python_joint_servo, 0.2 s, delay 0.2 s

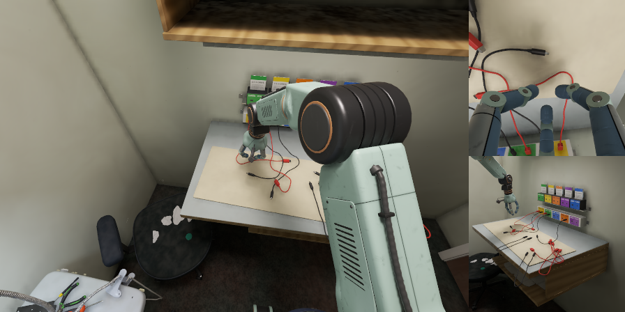R joints -21 42 84 -3 38 -33, 581 223 939, 18 7 -98, 55 82 16, 26, tips 0 -21 146, 18 11 146, -19 10 146. Torso joints 306. Base. Head 8 50. Camera 46 221 1555, 64 9 -77, 14 -99 0
arm.servo_j([-0.362, 0.731, 1.459, -0.055, 0.665, -0.580])
arm.gripper.move(0.026)
arm.move_thumb(0.000, -0.021, 0.146)
arm.move_index(0.018, 0.011, 0.146)
arm.move_middle(-0.019, 0.010, 0.146)
torso.move(0.306)
base.move(0.000, 0.000, 0.000)
head.move(0.141, 0.871)

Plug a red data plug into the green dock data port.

arm.servo_j([-0.294, 0.720, 1.485, 0.162, 0.689, -0.533])
arm.gripper.move(0.027)
arm.move_thumb(0.000, -0.022, 0.146)
